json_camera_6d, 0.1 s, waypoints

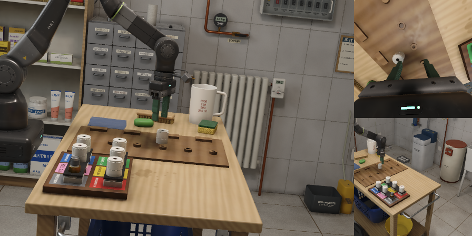R -57 -8 1978, -10 97 24, -42 17 -89, 58. Base. Camera 1447, 10 -96 -24
{"arm": {"position": [-0.057, -0.008, 1.978], "rotation": [0.901, 0.193, -0.388, -0.420, 0.174, -0.891], "gripper": 0.058}, "base": [0.000, 0.000, 0.000]}

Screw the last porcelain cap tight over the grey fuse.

{"arm": {"position": [-0.049, -0.001, 2.023], "rotation": [0.969, 0.156, -0.193, -0.224, 0.217, -0.950], "gripper": 0.058}, "base": [0.000, 0.000, 0.000]}
